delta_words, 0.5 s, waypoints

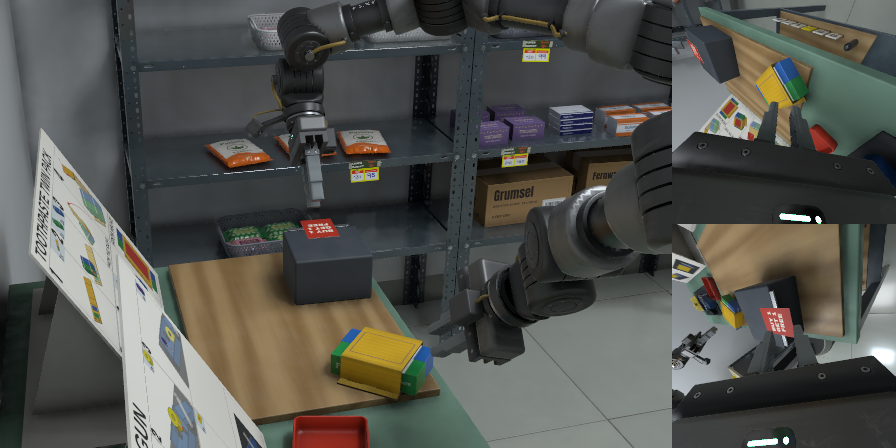R -25 576 1357, 14 77 -63, -17 64 75, 27. L 138 592 955, -49 71 51, 8 62 -78, 18. Base. Camera 699, 1 42 91, 100 -2 0

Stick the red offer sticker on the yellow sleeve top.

R right 3 down 26 near 20 L right 0 tipaway 0 B500500500
